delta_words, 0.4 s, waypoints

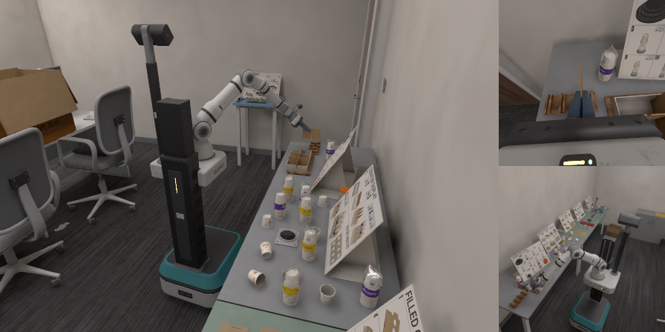R 382 669 1937, 76 61 -22, -28 0 -96, 2. Base. Camera 1606, -1 43 90, 100 1 0

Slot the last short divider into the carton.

R left 87 down 13 near 138 tipaway 0 close 2 B500500500
